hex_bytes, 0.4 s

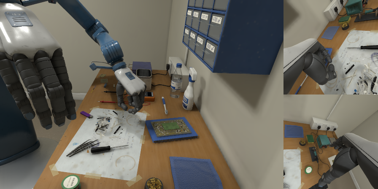R -198 206 359, 0 100 0, 72 0 -70, 136, tips 21 -15 175, 30 148 177, 6 149 178, -18 150 173, -40 147 146. L -39 452 693, -2 100 -3, -80 0 60, 0, tips 25 -49 153, 26 -79 156, 9 -61 105, -14 -57 93, -30 -56 84. Camera 538, 2 46 89, 100 -4 0

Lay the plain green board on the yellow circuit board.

7FF80080080080080000080080080080080080080080080080080080080080080082D87888A8187F8452FFF8017E17FF8047FE7F97FB8017FC7FA8017FF80A7FF7FB
